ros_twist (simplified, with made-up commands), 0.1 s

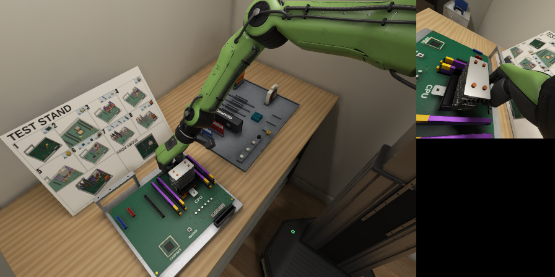R 282 -614 58, 2 0 -100, 90 -44 2, 0, tips 7 35 125, 24 56 126, 7 45 70, -10 42 62. Base. Camera 523 -263 730, -48 -40 -78, -63 77 0

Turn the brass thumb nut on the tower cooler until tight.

twist: {linear: {x: 0.000, y: 0.000, z: 0.000}, angular: {x: 0.00, y: 0.00, z: 0.00}}
gripper: {position: 0.000}
thumb: {thumb_x: 0.014, thumb_y: 0.005, thumb_z: 0.001}
index: {index_x: 0.000, index_y: 0.000, index_z: 0.000}
middle: {middle_x: 0.000, middle_y: 0.000, middle_z: 0.000}
ring: {ring_x: 0.000, ring_y: 0.000, ring_z: 0.000}
cmd_vel: {linear: {x: 0.000, y: 0.000}, angular: {z: 0.00}}
